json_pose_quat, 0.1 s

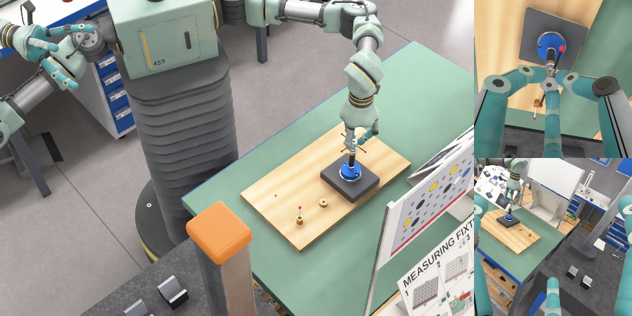R 266 -255 483, 65 75 -7, 74 -65 -17, 142, tips 0 -82 147, 71 41 147, -71 41 147. L 537 376 189, 0 0 -100, 38 92 0, 15, tips 0 12 146, 16 -8 146, -15 -9 146. Base. Camera 1440 -166 1370, -62 15 -77, 31 95 -7
{"right": {"position": [0.266, -0.255, 0.483], "rotation": [0.335, -0.689, -0.246, -0.593], "gripper": 0.142, "thumb": [0.000, -0.082, 0.147], "index": [0.071, 0.041, 0.147], "middle": [-0.071, 0.041, 0.147]}, "left": {"position": [0.537, 0.376, 0.189], "rotation": [0.000, 0.195, 0.981, 0.001], "gripper": 0.015, "thumb": [0.000, 0.012, 0.146], "index": [0.016, -0.008, 0.146], "middle": [-0.015, -0.009, 0.146]}, "base": [0.000, 0.000, 0.000]}

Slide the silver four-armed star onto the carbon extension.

{"right": {"rotation": [0.335, -0.689, -0.246, -0.594]}, "left": {"position": [0.537, 0.376, 0.182], "gripper": 0.001, "thumb": [0.000, 0.005, 0.143], "index": [0.003, -0.003, 0.140], "middle": [-0.004, -0.005, 0.141]}}
